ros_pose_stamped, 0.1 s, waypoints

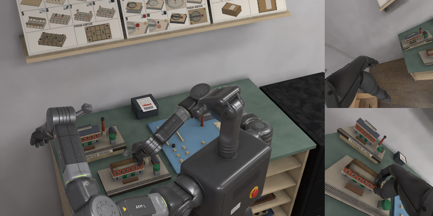R 463 -29 105, 8 -2 -100, 93 -37 8, 12, tips 15 33 125, 23 60 125, 7 61 126, -10 41 65, -21 39 58. L 382 396 500, 0 0 -100, -100 0 0, 96, tips 15 12 123, 21 -106 124, 4 -106 125, -13 -107 122, -28 -104 102. Base. Camera -587 888 1454, 56 -57 -60, -71 -71 1
right_pose: {position: {x: 0.4626, y: -0.0295, z: 0.1050}, orientation: {x: 0.827, y: 0.560, z: 0.025, w: 0.030}}
right_gripper: {position: 0.0124}
right_thumb: {thumb_x: 0.0151, thumb_y: 0.0331, thumb_z: 0.1247}
right_index: {index_x: 0.0233, index_y: 0.0601, index_z: 0.1253}
right_middle: {middle_x: 0.0066, middle_y: 0.0609, middle_z: 0.1259}
right_ring: {ring_x: -0.0096, ring_y: 0.0408, ring_z: 0.0650}
right_little: {little_x: -0.0210, little_y: 0.0386, little_z: 0.0584}
left_pose: {position: {x: 0.3825, y: 0.3960, z: 0.5005}, orientation: {x: 0.707, y: -0.707, z: 0.000, w: 0.002}}
left_gripper: {position: 0.0960}
left_thumb: {thumb_x: 0.0150, thumb_y: 0.0120, thumb_z: 0.1231}
left_index: {index_x: 0.0211, index_y: -0.1056, index_z: 0.1242}
left_middle: {middle_x: 0.0040, middle_y: -0.1062, middle_z: 0.1253}
left_ring: {ring_x: -0.0125, ring_y: -0.1069, ring_z: 0.1215}
left_little: {little_x: -0.0281, little_y: -0.1044, little_z: 0.1022}
base: {forward: 0.0000, left: 0.0000, turn_left: 0.000}

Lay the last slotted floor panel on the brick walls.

right_pose: {position: {x: 0.4627, y: -0.0301, z: 0.1136}, orientation: {x: 0.825, y: 0.563, z: 0.029, w: 0.036}}
right_gripper: {position: 0.0125}
right_thumb: {thumb_x: 0.0144, thumb_y: 0.0327, thumb_z: 0.1247}
right_index: {index_x: 0.0233, index_y: 0.0600, index_z: 0.1253}
right_middle: {middle_x: 0.0066, middle_y: 0.0599, middle_z: 0.1249}
right_ring: {ring_x: -0.0096, ring_y: 0.0408, ring_z: 0.0655}
right_little: {little_x: -0.0203, little_y: 0.0380, little_z: 0.0578}
left_pose: {position: {x: 0.3822, y: 0.3962, z: 0.5005}, orientation: {x: 0.708, y: -0.707, z: 0.000, w: 0.001}}
base: {forward: 0.0002, left: 0.0004, turn_left: 0.000}
